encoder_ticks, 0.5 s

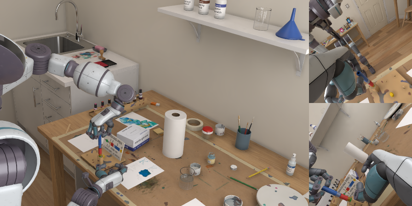R joints 14 5 -18 123 8 -22 84, 615 17 858, 53 85 -4, 85 -53 -6, 21, tips 24 29 133, 25 87 135, 8 55 93. L joints 126 31 -111 90 128 -100 -130, 637 132 932, -7 2 -100, 99 -7 -7, 8, tips 25 -37 133, 28 -76 135, 9 -56 79. Torso joints 422. Base. Camera -171 -1099 1854, 61 66 -44, 75 -66 5
2208,2110,1849,3449,2141,1803,3006,21,24,29,133,25,87,135,8,55,93,3487,2403,783,3069,3508,908,574,8,25,-37,133,28,-76,135,9,-56,79,422,0,0,2048

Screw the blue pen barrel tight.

2208,2109,1849,3450,2140,1802,3005,21,24,29,133,25,87,135,8,55,93,3498,2561,775,3148,3617,1265,1034,7,25,-39,133,27,-77,135,9,-54,91,421,0,0,2048
